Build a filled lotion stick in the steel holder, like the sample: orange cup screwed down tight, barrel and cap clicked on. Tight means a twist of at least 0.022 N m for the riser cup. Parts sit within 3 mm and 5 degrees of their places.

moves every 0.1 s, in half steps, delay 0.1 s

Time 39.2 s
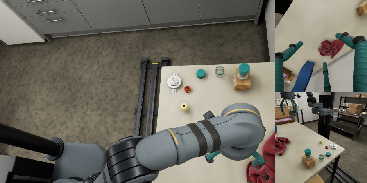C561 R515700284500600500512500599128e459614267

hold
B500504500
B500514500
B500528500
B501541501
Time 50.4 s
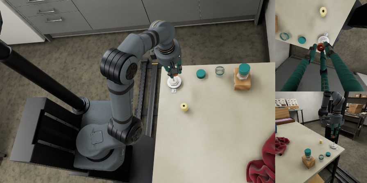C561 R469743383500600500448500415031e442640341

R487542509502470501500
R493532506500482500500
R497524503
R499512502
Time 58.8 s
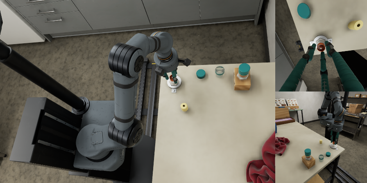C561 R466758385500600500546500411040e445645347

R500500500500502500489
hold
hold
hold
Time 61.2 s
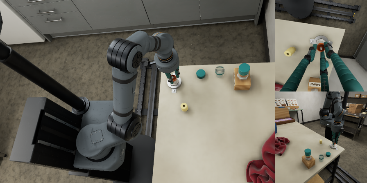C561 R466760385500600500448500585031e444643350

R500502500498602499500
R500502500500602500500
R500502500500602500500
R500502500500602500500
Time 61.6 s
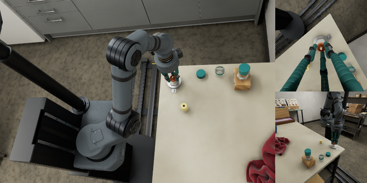C561 R466760385500600500523500597031e444643352

R500502500500602500500
R500502500498600499500
R500502500497600501500
R500502500500602500500
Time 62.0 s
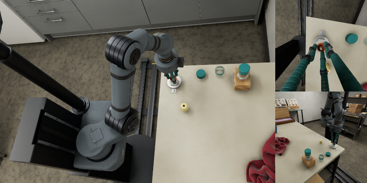C561 R466760385500600500579500562031e443642353

R500502500500604500500
R500502500498602499500
R499502502498602499500
R500502500498602499500
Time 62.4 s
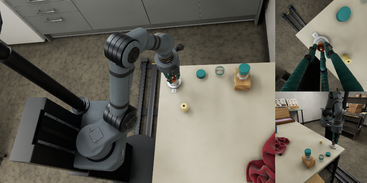C561 R466760385500600500599500488031e443642355

R500502500500594500500
R500502500500558500500
R500500500500520500500
hold
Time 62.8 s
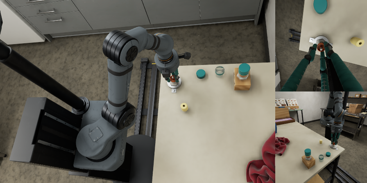C561 R466761385500600500578500437031e442642356

hold
R500500500500500500510
R500500500500500500508
hold
hold
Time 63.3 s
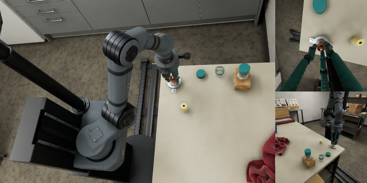C561 R466761385500600500578500437039e442642356

R500500500500476500500
R500500500500434500500
R500500500500406500500
R500500500500400500500
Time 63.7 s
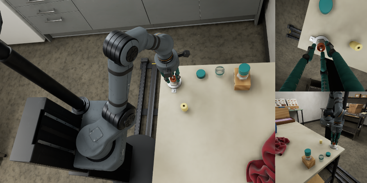C561 R466761385500600500594500466040e442642356

R500500500502398501500
R500500500502398501500
R500500500500398500500
R500500500500398500500
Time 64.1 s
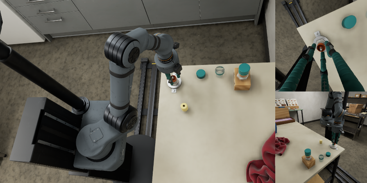C561 R466761385500600500595500532040e443642354

R500500500502398501500
R500502500502398501500
R500500500500398500500
R500500500500398500500
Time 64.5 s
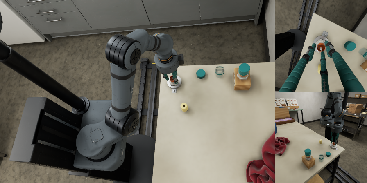C561 R466761385500600500544500590040e444643353

R502500501499398502500
R500500500501400503500
R501500498502400501500
R500500500502398501500
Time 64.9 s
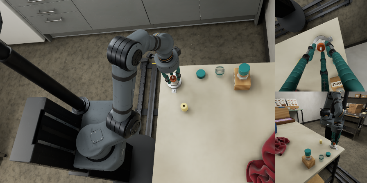C561 R466761385500600500459500591040e445644351

R500500500500398500500
R500500500500398500500
R500500500500398500500
R500500500500398500500
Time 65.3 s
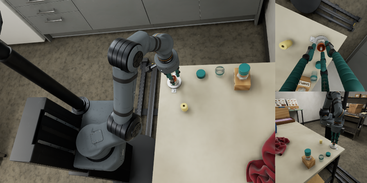C561 R466761385500600500411500545040e445644351

R500500500500398500500
R500500500499398502500
R500500500501398503500
R500500500502398501500
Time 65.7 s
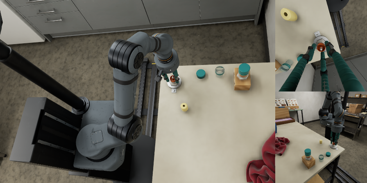C561 R466761385500600500409500459040e445645349

R500500500500398500500
R500500500500398500500
R500500500500398500500
R500500500502398501500
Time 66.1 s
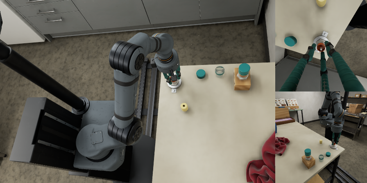C561 R466761385500600500455500411040e446645349

R500500500502398501500
R500500500500400500500
R500500500500422500500
R500500500500462500500
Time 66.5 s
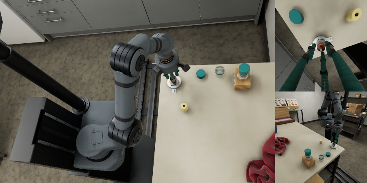C561 R466761385500600500530500405040e446646348

hold
hold
R500500500500502500489
hold
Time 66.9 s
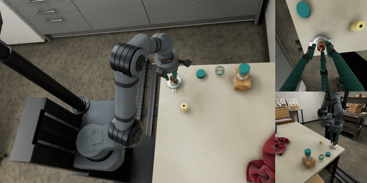C561 R466761385500600500546500411040e446646348

R500500500500500500500
hold
R500500500500524500500
R500502500500564500495
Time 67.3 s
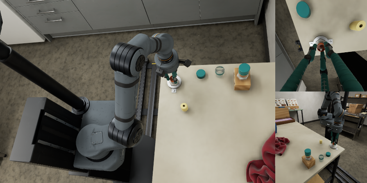C561 R466761385500600500546500411032e446646348

R500502500500592500500
R500502500500600500500
R500502500498602499500
R500502500498604499500
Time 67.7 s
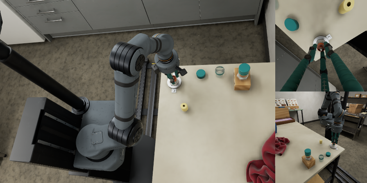C561 R466761385500600500486500401031e446646348

R500502500500602500500
R500502500500602500500
R500502500500602500500
R500502500498602499500
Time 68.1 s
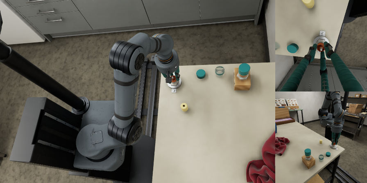C561 R466761385500600500414500448031e445645350

R500502500499602502500
R500502500500602500500
R500502500500602500500
R500502500498600499500
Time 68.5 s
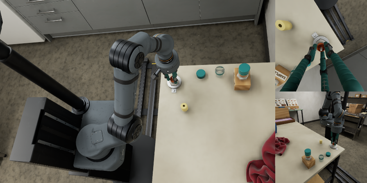C561 R466762385500600500403500523031e445645351

R500502500500602500500
R500502500500602500500
R500502500500602500500
R500502500499602502500
